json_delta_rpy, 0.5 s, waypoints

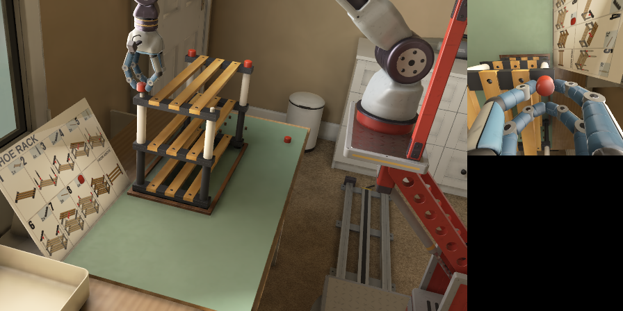R 829 197 358, 0 -1 -100, 100 0 0, 19, tips 18 -17 146, 18 18 146, -18 6 142, -18 -6 142. Base. Camera 331 1356 855, 17 -86 -49, -96 -25 11

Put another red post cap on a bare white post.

{"arm": {"position": {"x": -1.9, "y": -0.5, "z": -10.0}, "rotation": {"roll": -1.8, "pitch": 0.3, "yaw": 0.0}, "grip": 0.04, "thumb": {"thumb_x": 0.1, "thumb_y": 18.5, "thumb_z": -7.9}, "index": {"index_x": 0.0, "index_y": -26.1, "index_z": -12.0}, "middle": {"middle_x": 0.0, "middle_y": -11.9, "middle_z": -6.0}, "ring": {"ring_x": 0.0, "ring_y": 11.9, "ring_z": -6.0}}, "base": {"forward": 0.0, "left": -0.6, "turn_left": 0.0}}
